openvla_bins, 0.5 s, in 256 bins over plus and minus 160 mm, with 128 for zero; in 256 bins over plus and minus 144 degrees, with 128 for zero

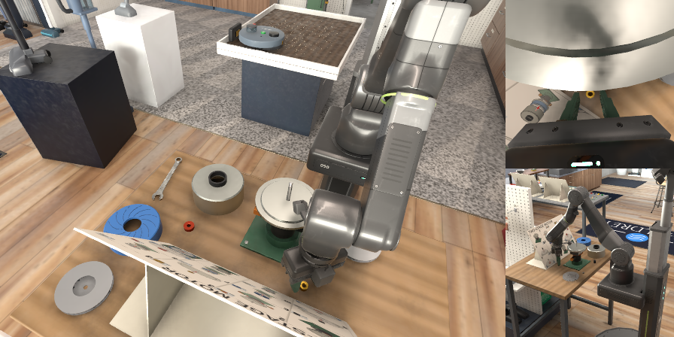R 110 236 606, -4 72 69, 94 -22 28, 38. Base. Camera 614, 4 -72 -69

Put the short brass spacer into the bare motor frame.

127 136 135 128 128 128 0 128 128 128
